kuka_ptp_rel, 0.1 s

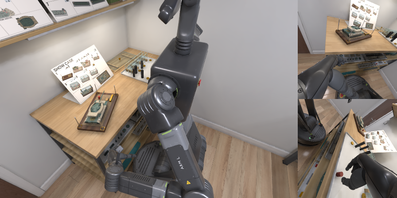R joints 22 88 -73 50 -10 68 32, 235 -668 55, 24 -9 -97, 36 93 0, 13, tips 15 27 125, 15 66 126, 6 44 74, -10 41 66, -21 39 59. L joints -50 26 27 123 86 -63 -6, 153 257 55, -21 -72 -66, -97 9 21, 96, tips 15 12 123, 21 -106 124, 4 -106 125, -13 -107 122, -28 -104 102. Torso joints 394. Base. Camera -102 544 804, 28 -66 -70, -92 -39 1

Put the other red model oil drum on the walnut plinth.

R: PTP_REL {A1 -0.16, A2 -1.33, A3 -0.03, A4 -1.36, A5 -0.01, A6 0.02, A7 -0.43}
R: GRIP(13.1)
